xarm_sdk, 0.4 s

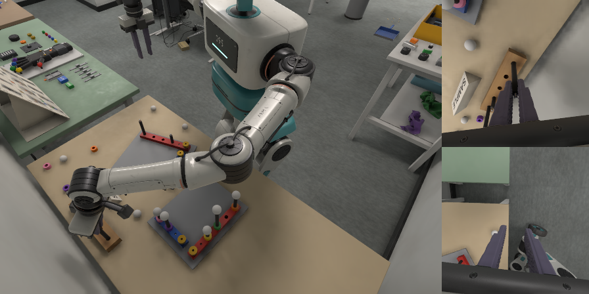R 308 -400 227, 0 0 -100, -97 -23 0, 35. L 674 244 118, 26 -17 -95, 56 83 0, 10. Base. Camera 489 645 804, -30 -56 -77, -88 47 0
right.set_servo_cartesian([308.1, -400.3, 226.5, 180.0, -0.1, -76.7])
right.set_gripper_position(235)
left.set_servo_cartesian([673.6, 243.5, 117.9, -179.9, 18.1, 146.3])
left.set_gripper_position(68)
base.move(0.0, 0.0, 0.0)

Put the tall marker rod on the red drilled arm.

right.set_servo_cartesian([307.9, -400.1, 226.3, 180.0, -0.1, -76.7])
left.set_servo_cartesian([668.5, 238.5, 153.2, -180.0, 18.1, 146.3])
left.set_gripper_position(2)
base.move(-0.1, 0.0, 0.0)
